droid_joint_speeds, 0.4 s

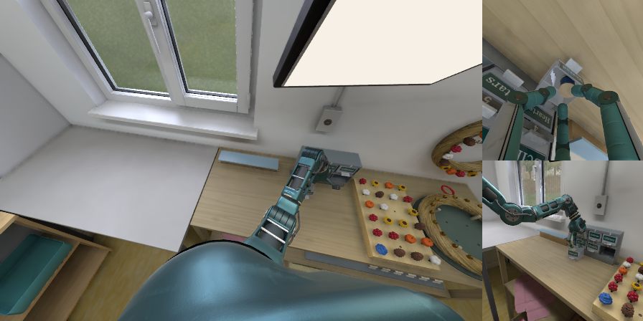R joints 53 36 73 -26 -78 -129, 386 -461 82, 12 -1 -99, 23 97 2, 29, tips 0 -22 152, 22 13 153, -19 11 152. Torso joints 683. Base. Camera 102 -25 772, 59 -21 -78, -33 -94 0

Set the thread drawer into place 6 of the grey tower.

[0.27, -0.32, 0.55, 0.43, -0.09, 0.87, 0.84, 0.000, 0.007, -0.002, -0.013, -0.008, -0.003, 0.009, -0.006, -0.001, 0.000, 0.000, 0.000, 0.000]
